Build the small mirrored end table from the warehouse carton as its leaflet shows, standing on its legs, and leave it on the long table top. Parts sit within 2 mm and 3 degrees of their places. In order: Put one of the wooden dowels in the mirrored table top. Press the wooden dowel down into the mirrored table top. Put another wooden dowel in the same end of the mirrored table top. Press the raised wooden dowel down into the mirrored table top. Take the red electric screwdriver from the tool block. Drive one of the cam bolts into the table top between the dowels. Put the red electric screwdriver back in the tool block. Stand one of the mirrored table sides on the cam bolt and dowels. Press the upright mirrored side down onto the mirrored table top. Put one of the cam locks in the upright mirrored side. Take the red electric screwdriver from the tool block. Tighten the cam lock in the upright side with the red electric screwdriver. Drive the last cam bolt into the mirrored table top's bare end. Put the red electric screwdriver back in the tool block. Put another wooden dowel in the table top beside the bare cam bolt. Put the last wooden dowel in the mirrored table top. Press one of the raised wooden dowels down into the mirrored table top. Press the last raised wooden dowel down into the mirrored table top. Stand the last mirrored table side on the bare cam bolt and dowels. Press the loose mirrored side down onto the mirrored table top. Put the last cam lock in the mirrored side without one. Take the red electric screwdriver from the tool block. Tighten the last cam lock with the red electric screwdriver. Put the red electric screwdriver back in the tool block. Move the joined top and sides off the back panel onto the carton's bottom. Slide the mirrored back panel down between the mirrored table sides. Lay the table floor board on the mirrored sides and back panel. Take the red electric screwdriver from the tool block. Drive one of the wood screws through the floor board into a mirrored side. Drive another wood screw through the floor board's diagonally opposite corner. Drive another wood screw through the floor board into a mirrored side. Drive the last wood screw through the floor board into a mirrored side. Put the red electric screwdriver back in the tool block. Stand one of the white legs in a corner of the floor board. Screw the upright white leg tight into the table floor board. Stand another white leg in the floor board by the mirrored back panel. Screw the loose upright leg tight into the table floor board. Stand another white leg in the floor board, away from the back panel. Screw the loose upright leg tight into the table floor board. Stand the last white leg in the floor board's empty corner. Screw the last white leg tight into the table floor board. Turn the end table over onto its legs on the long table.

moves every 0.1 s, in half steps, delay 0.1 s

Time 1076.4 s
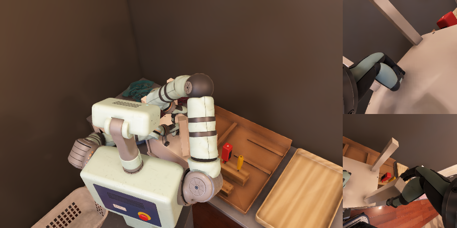C543 R490719470500600501597500523061t513503605i518576605m503576605e509632420 L485781507533591526430542443000t518463568i514457605m505463562e383743467

R504496502 Li500499499
R504492502 Li500499499
R504492502498498499500 Li500500499
Li500500499
